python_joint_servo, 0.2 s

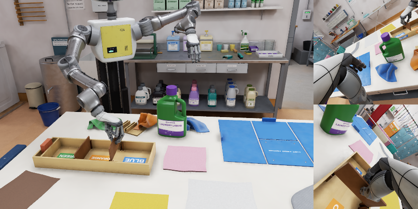R joints 62 37 -52 46 92 -50 -54, 845 -291 118, 17 -8 -98, 54 84 3, 2, tips 17 41 134, 25 60 135, 6 59 135, -11 47 60. L joints 88 100 -91 138 66 -48 55, 543 337 364, 0 0 -100, -97 26 0, 104, tips 9 10 133, 25 -112 135, 7 -113 135, -11 -113 131. Torso joints 892. Base. Camera 1878 -572 746, -82 40 -40, 45 89 -4
right.servo_j([1.080, 0.642, -0.915, 0.799, 1.605, -0.869, -0.944])
right.gripper.move(0.002)
right.move_thumb(0.017, 0.041, 0.134)
right.move_index(0.025, 0.060, 0.135)
right.move_middle(0.006, 0.059, 0.135)
right.move_ring(-0.011, 0.047, 0.060)
left.servo_j([1.532, 1.739, -1.597, 2.410, 1.148, -0.834, 0.961])
left.gripper.move(0.104)
left.move_thumb(0.009, 0.010, 0.133)
left.move_index(0.025, -0.112, 0.135)
left.move_middle(0.007, -0.113, 0.135)
left.move_ring(-0.011, -0.113, 0.131)
torso.move(0.892)
base.move(0.000, 0.000, 0.000)

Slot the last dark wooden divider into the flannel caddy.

right.servo_j([1.062, 0.650, -0.927, 0.836, 1.576, -0.834, -0.923])
right.gripper.move(0.000)
right.move_thumb(0.015, 0.052, 0.131)
right.move_index(0.024, 0.053, 0.133)
right.move_middle(0.007, 0.053, 0.133)
right.move_ring(-0.011, 0.046, 0.060)
